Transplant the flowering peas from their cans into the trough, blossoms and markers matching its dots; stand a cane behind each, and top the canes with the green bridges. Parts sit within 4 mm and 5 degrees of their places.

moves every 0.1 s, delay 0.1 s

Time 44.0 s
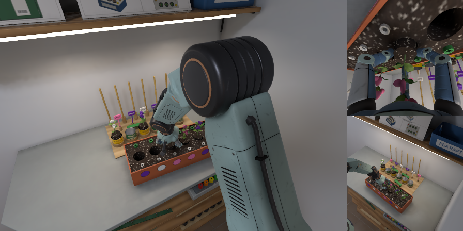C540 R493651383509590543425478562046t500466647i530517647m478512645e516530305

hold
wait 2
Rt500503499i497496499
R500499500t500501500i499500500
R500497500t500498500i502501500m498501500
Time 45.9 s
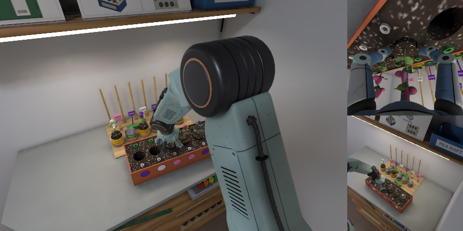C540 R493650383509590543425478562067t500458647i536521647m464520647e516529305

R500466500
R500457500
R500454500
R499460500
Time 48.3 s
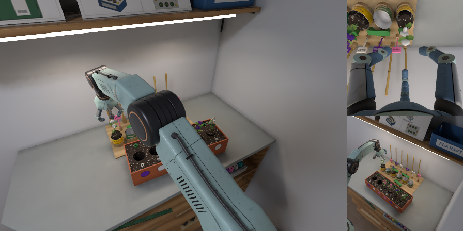C540 R418629406480592535402479499067t500458647i536521647m464520647e488561319

hold
R500509500
R500519500
R500531500
R500538500
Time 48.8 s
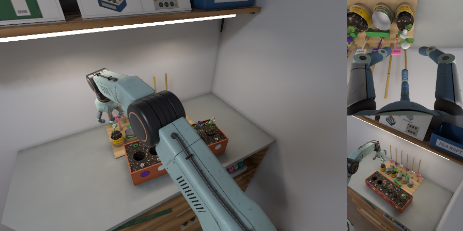C540 R418633406480591535402479499067t500458647i536521647m464520647e488562320

R500541500
R500539500
R500533500
R500524500
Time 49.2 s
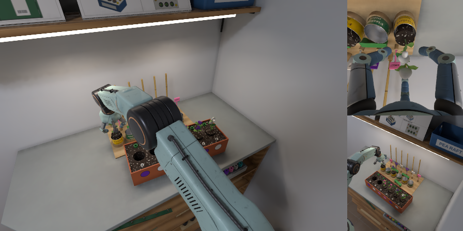C540 R418650406480592535402479499067t500458647i536521647m464520647e486567321

R500518500
R500514500
R500508500
hold
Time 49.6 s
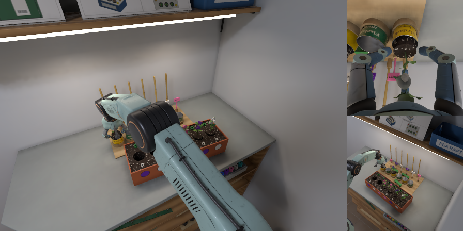C540 R418658406480591535402479499067t500458647i536521647m464520647e485571323

hold
hold
R500500500t500513500i489494500m510494500
hold
Rt500508500i490494500m510494500
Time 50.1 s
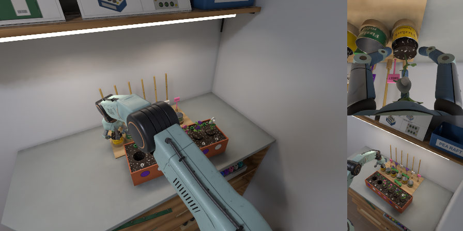C540 R418659406480591535402479499063t500461647i535520647m465520647e485571323

Rt500500499i500499499m505498500
Rt500505498i496496498m502500499
Rt500510497i492494497m505498498
Ri491493497
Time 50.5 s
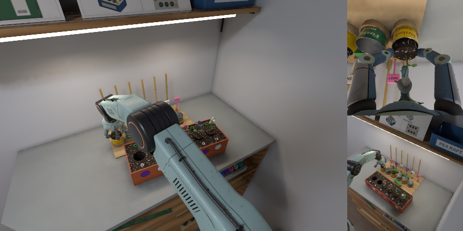C540 R418659406480591535402479499050t500466647i530519647m475515646e485571323

hold
Rt500507498
Ri492491497
hold
R500495500
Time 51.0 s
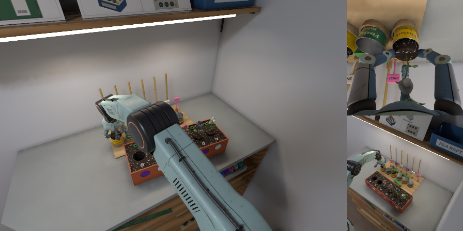C540 R418659406480591535402479499045t500468647i529520647m479513645e485571323

R500486500
R500475500
R500466500
R504464497500502500500
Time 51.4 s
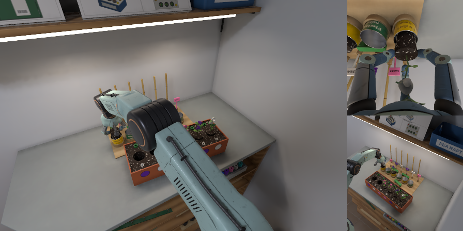C540 R418651406480591535402479499045t500468647i529520647m479513645e486569322

R511468493500506500500
R521475487500509500500
R532479479500510500500
R541483474499511499500
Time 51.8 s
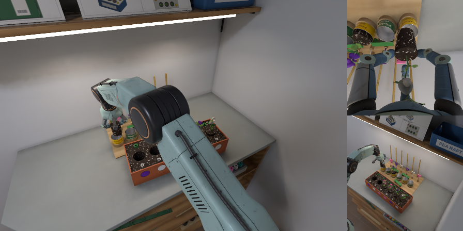C540 R425638402483591537403479509045t500468647i529520647m479513645e490557317

R545488473499512499500
R546492474500512500500
R547494475500511500500
R547496476499511499500
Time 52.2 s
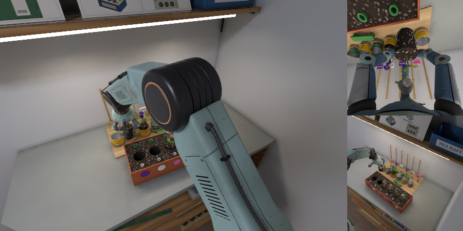C540 R445633390490591540406478525045t500468647i529520647m479513645e501539307

R547498476499511499500
R546499478499510499500
R545499479499510499500
R537500483499508499500i493490497
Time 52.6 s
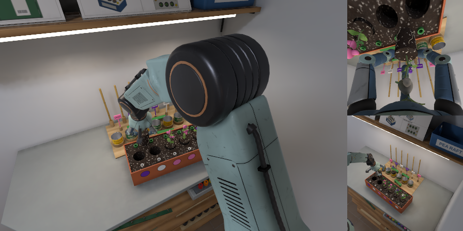C540 R466632380496591541411479540045t500468647i529520647m479513645e511528298

R525500489500506499500
R514500494
hold
R501500500499501500500
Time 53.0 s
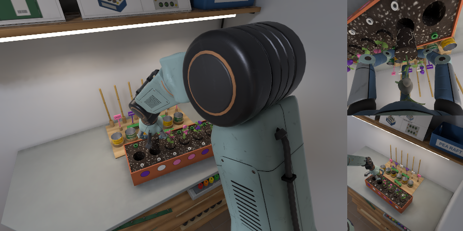C540 R475632376500591541414479546045t500468647i529519647m479513645e517523294

hold
hold
hold
R500506500
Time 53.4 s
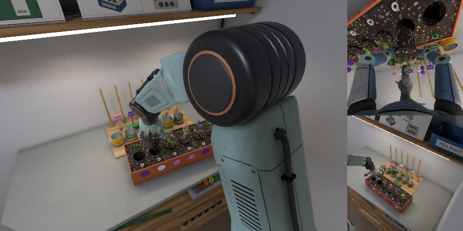C540 R475632376500592540414479547045t500468647i529519647m479513645e517523294

R500514499
R500521499
R500525500
R500526500
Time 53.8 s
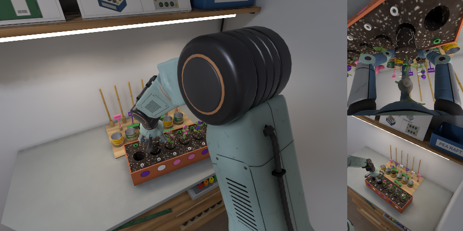C540 R475639376500592540414479547045t500468647i529519647m479513645e515525296

R500524500
R500519500
R500515499
R500512499
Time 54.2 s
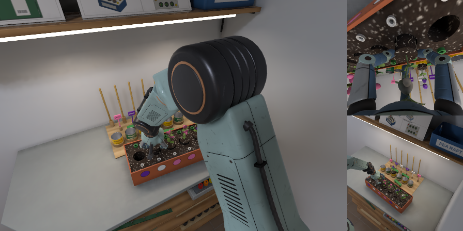C540 R475649376500592540414479547045t500468647i529519647m479513645e512529301

R500509500
R500505500
hold
hold
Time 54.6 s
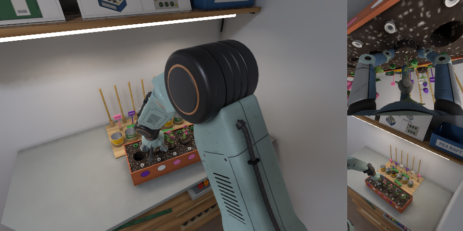C540 R475652375500592540414479547045t500468647i529519647m479513645e510530303

hold
Rt500504499i496495499
R500499500t500501500i499500500
Rt500498500i502501500m498501500
Rt500496500i504502500m496502500
Rt500490500i509504500m488507501
Ri508502499m488507501
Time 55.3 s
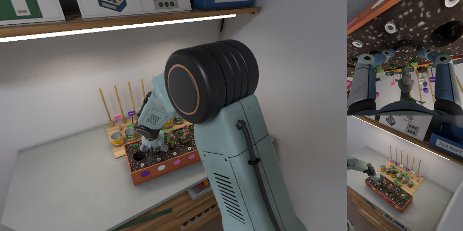C540 R475652375500592540414479547049t500466647i531521647m477513645e510530303

Ri503500499m490506501
Rm494503501
Ri499498500
Rt500498499
